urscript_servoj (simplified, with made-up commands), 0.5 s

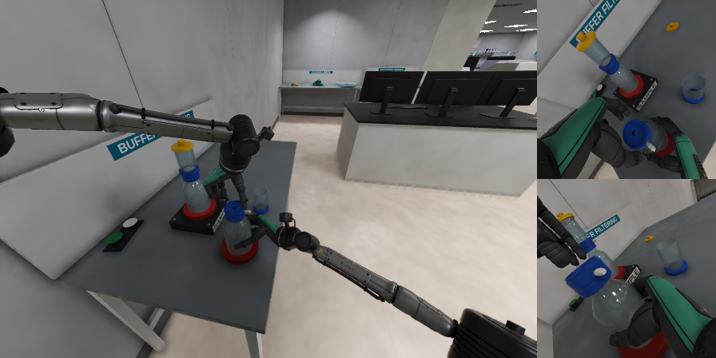R joints 50 21 -68 80 -82 16 -155, 519 148 73, -22 91 -34, 97 24 0, 78, tips 15 0 125, 21 93 125, 4 94 125, -12 95 121, -27 89 109. L joints 128 31 -121 101 89 -89 125, 519 152 209, -6 -12 -99, -47 -87 13, 67, tips 15 -6 125, 24 -87 125, 6 -88 125, -10 -40 66, -22 -39 59. Torso joints 241. Base. Camera 149 9 533, 83 9 -55, 10 -99 -1
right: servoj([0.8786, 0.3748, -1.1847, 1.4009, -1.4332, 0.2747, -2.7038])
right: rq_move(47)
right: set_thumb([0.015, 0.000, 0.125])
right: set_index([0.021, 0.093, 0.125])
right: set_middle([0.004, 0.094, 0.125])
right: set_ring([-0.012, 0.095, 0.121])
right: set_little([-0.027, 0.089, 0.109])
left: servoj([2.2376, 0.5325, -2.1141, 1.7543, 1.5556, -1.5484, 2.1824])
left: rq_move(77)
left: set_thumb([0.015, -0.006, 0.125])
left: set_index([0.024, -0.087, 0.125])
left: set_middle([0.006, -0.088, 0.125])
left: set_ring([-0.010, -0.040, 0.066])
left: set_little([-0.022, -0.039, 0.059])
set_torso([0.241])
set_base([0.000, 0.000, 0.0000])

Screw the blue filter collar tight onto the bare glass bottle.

right: servoj([0.8718, 0.3705, -1.1788, 1.3944, -1.4254, 0.2780, -2.7191])
right: rq_move(87)
right: set_thumb([0.016, 0.031, 0.123])
right: set_index([0.021, 0.077, 0.126])
right: set_middle([0.004, 0.085, 0.125])
right: set_ring([-0.012, 0.090, 0.122])
right: set_little([-0.027, 0.091, 0.109])
left: servoj([2.1084, 0.3487, -2.1161, 1.3777, 1.9182, -1.7907, 2.8990])
left: rq_move(76)
left: set_thumb([0.015, -0.005, 0.125])
left: set_middle([0.006, -0.087, 0.125])
left: set_little([-0.021, -0.039, 0.060])
set_torso([0.243])
